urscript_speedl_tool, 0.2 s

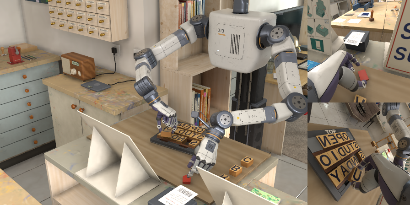R 45 742 1421, -4 99 -16, 97 1 -23, 25, tips 15 19 124, 15 73 125, 7 45 63, -10 42 57, -22 41 51. L 121 761 1135, -51 86 7, 12 -1 99, 31, tips 15 -15 124, 15 -78 125, 7 -44 74, -10 -40 66, -21 -39 59. Base. Camera 825, -1 39 92, 100 2 0

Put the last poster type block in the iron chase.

speedl(in_tool([-0.019, 0.154, 0.003, -0.41, -0.19, -2.06]), a=5) # right
rq_move(229) # right
set_thumb([0.000, 0.000, 0.000]) # right
set_index([0.000, 0.000, 0.000]) # right
set_middle([0.000, 0.000, 0.000]) # right
set_ring([0.000, 0.000, 0.000]) # right
set_little([-0.002, 0.006, -0.005]) # right
speedl(in_tool([-0.002, -0.003, 0.000, 0.01, 0.01, 0.01]), a=5) # left
rq_move(173) # left
set_thumb([0.000, 0.000, 0.000]) # left
set_index([0.000, 0.000, 0.000]) # left
set_middle([0.000, 0.000, 0.000]) # left
set_ring([0.000, 0.000, 0.000]) # left
set_little([0.000, 0.000, 0.000]) # left
set_base([0.000, 0.000, 0.00])
